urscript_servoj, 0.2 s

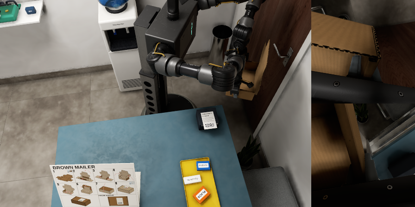R joints 109 14 -118 114 -62 -2 -1, 498 -114 148, 18 2 -98, 13 -99 1, 9. L joints 110 12 -118 119 -64 -4 21, 467 114 146, 17 2 -98, -13 99 0, 9. Torso joints 801. Base. Camera 520 -1082 1489, -28 46 -84, 91 42 -7
servoj([1.9046, 0.2490, -2.0663, 1.9826, -1.0757, -0.0403, -0.0103]) # right
rq_move(234) # right
servoj([1.9162, 0.2088, -2.0624, 2.0808, -1.1125, -0.0621, 0.3680]) # left
rq_move(234) # left
set_torso([0.801])
set_base([0.000, 0.000, 0.0000])

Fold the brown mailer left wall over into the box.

servoj([1.9040, 0.2544, -2.0666, 1.9880, -1.0734, -0.0444, -0.0138]) # right
rq_move(255) # right
servoj([1.9159, 0.2020, -2.0623, 2.0769, -1.1155, -0.0606, 0.3725]) # left
rq_move(255) # left
set_base([0.000, 0.000, -0.1014])
